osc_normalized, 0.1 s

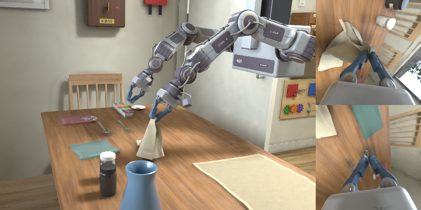R 606 -99 169, 61 0 -79, 79 0 61, 1. L 605 162 168, 62 1 -79, 79 1 62, 2. Base. Camera 993 1073 463, -39 -89 -25, -92 39 3

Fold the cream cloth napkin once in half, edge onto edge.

[0.000, 0.000, 0.000, 0.000, 0.000, 0.000, 0.83, 0.000, 0.000, 0.000, 0.000, 0.000, 0.000, 0.88, 0.000, 0.000, 0.000]
